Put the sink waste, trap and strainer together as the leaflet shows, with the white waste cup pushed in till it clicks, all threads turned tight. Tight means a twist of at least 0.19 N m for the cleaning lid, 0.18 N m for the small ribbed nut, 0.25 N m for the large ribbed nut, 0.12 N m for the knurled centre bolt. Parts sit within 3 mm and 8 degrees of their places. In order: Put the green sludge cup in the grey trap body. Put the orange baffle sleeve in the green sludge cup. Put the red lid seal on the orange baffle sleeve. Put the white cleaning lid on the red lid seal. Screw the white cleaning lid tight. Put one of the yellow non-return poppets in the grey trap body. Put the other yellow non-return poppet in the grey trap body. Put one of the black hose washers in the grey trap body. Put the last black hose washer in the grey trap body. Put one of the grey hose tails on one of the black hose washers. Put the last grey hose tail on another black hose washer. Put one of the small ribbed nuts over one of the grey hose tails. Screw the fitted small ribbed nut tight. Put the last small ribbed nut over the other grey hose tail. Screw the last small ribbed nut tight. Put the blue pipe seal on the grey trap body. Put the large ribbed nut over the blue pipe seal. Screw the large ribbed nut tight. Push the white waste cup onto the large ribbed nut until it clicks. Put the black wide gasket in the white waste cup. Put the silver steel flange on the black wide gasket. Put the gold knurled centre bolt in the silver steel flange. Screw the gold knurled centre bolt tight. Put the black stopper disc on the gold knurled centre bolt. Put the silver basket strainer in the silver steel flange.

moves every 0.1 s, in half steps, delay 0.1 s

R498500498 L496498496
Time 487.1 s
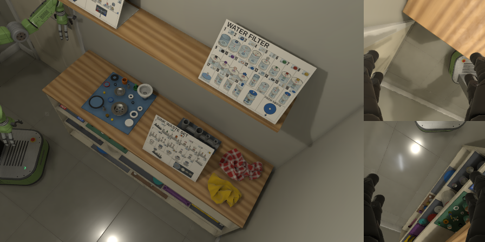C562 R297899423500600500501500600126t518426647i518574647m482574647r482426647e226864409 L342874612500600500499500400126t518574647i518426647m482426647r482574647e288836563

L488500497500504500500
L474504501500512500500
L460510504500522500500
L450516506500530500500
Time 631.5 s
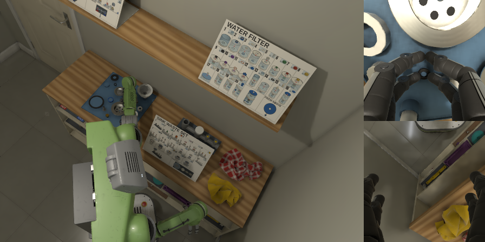C562 R560896306500600500479500598126t518426647i518574647m482574647r482426647e494861277 L459936510500600500427500568000t519507647i518493647m482486647r482513647e467867433

Lt500498498i500505497m500509497r500491497
Lt500497498i500506497m500510498r500490498
hold
hold
Lr500492497
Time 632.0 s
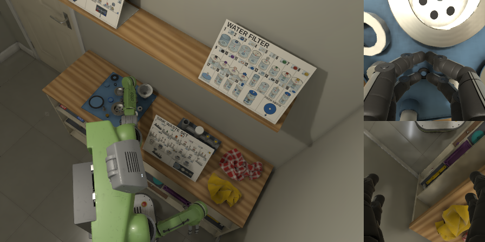C562 R560896306500600500479500598126t518426647i518574647m482574647r482426647e494861277 L459935510500600500427500568000t519507646i518495646m482488648r482511648e467867433

Lm500508497
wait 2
L501494498
L501484496
L501464498500508500500
L501448496500516500500
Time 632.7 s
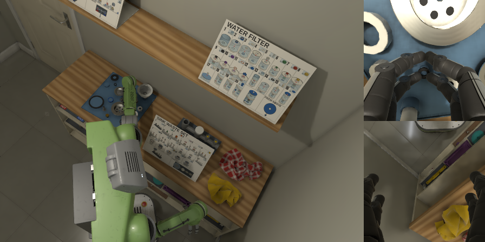C562 R560896306500600500479500598126t518426647i518574647m482574647r482426647e494861277 L459932510500600500428500570000t519507646i518495646m482488648r482511648e467867433

L510428492500524500500t500498499i500504498
L522418487500534500500
L538412481500544500500
L555416474498552501500
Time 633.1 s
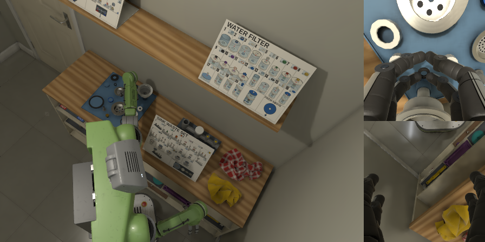C562 R560896306500600500479500598126t518426647i518574647m482574647r482426647e494861277 L464916508500600501447499585000t519507646i518495646m482488648r482511648e469865431

L573434466498558501500
L587458462498562499500
L595478457498564499500
L598490454498564499500
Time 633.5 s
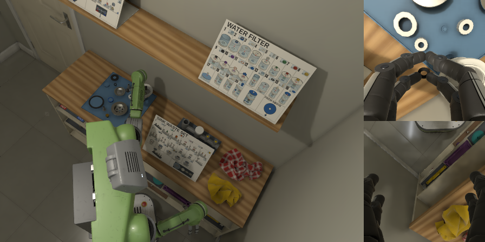C562 R560896306500600500479500598126t518426647i518574647m482574647r482426647e494861277 L481906500500600501488499599000t519507646i518495646m482488648r482511648e477864425

L598496452498564499500
L599496455498562499500
L598496454498562499500
L598496454498562499500
